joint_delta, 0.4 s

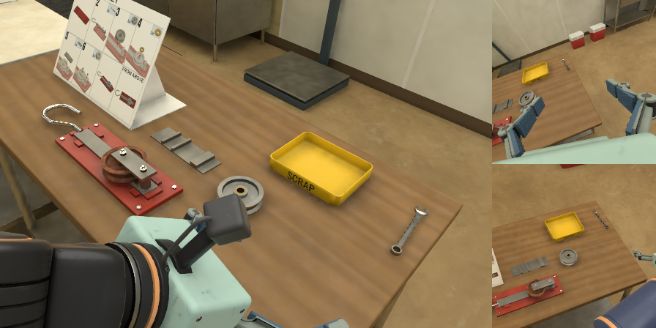R joints -13 -40 -61 143 9 14 126, 349 -260 273, 81 -13 -57, -16 -99 1, 135. Torso joints 376. Base. Camera 129 -385 619, 58 51 -63, 69 -72 6

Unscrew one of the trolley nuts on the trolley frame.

R611583732518474540581443
